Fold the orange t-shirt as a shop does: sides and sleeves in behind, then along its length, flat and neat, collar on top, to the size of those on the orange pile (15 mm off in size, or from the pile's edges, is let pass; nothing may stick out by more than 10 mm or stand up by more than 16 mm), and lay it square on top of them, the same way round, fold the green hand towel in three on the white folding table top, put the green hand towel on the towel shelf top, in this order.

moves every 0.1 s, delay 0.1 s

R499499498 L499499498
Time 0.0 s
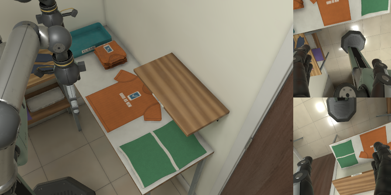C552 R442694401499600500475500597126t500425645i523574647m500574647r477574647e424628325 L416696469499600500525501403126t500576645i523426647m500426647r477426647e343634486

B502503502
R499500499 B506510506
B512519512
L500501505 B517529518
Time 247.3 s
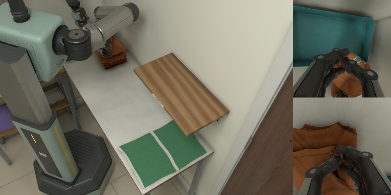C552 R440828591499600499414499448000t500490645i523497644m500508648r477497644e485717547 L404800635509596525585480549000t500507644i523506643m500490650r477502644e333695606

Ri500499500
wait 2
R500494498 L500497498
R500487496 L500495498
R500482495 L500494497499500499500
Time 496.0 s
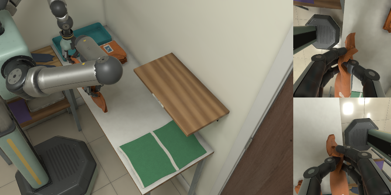C552 R440783475495600497414495449004t500488645i523496644m500509648r477500646e471681415 L404782535496600498586505551005t500510645i523501646m500488647r477494646e374678595

R514513507501500497500 L513512507501500498500
R512511508501500497500e502504508 L512512508501500497500
R512510508501500497500e501503510 L512512509502500497500
R513511508500500497500 L512511509
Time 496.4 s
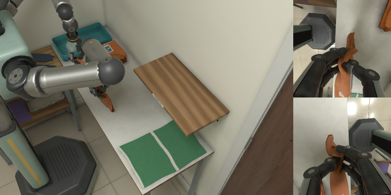C552 R446788478499600498414498449004t500488645i523496644m500509648r477500646e472684417 L410787538499600499586502552005t500510645i523501646m500488647r477494646e377681595

R513511508500500497500 L512511509501500498500
R513511508501500497500 L513511509501500497500
R513510509501500497500 L514510509502500497500
R513510509500500497500 L513510509502500498500
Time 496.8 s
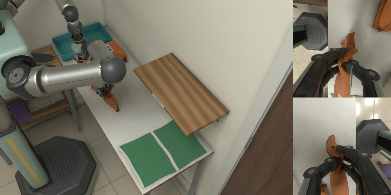C552 R453794481503600498414502449004t500488645i523496644m500509648r477500646e473687421 L417793542502600501586498551005t500510645i523501646m500488647r477494646e379685595

R513510509500500497500 L513510509501499497500
R513510509501500497500 L513510508501500497500
R513510509501500497500 L512511509502500498500
R513510507500500497500 L512511509502500498500
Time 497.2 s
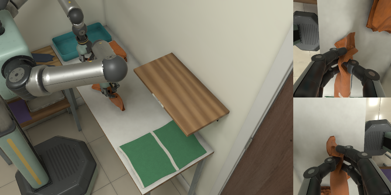C552 R459799486507600499414505449004t500488645i523496644m500509648r477500646e474690425 L423797546505600503586494551005t500510645i523501646m500488647r477494646e380688595

R513510507500500497500 L513510508501500497500
R512510508500500496500 L512510508501500497500
R511510508500500496500 L512510508502500497500
R511510508501500496500e500504511 L511510508502500497500e506505496
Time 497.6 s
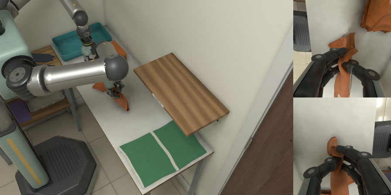C552 R465804489512599498415509448004t500488645i523496644m500509648r477500646e474693429 L429802550508600505585490551005t500510645i523501646m500488647r477494646e382692594

R511510507501500496500 L510510507502500497500
R511509506500500497500 L511509507
R511508507500500497500 L510509507501500498500
R510508507500500497500 L510508507501500497500
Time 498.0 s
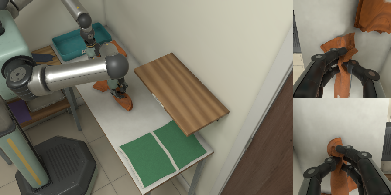C552 R471808492516599499415513448003t500488645i523496644m500509648r477500646e475695434 L434807553511599507585487551005t500510645i523501646m500488647r477494646e384694593

R509508506500501497500 L510508507502500497500
R509508506500501497500 L509508506502500498500
R509508505500500497500 L508507505501500498500
R508507505501500497500 L508507505501500498500
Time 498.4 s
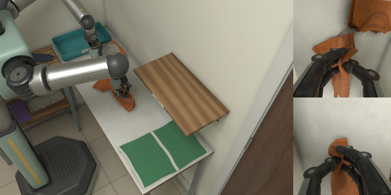C552 R475812495520598498415516449003t500488645i523496644m500509648r477500646e475698438 L439811556514599509585483551005t500510645i523501646m500488647r477494646e386697592

R507506505501500497500 L507507505501500498500
R507506504 L506506504501500498500
R506505504500500498500 L506505505
R505504504500500498500 L505504504501500498500
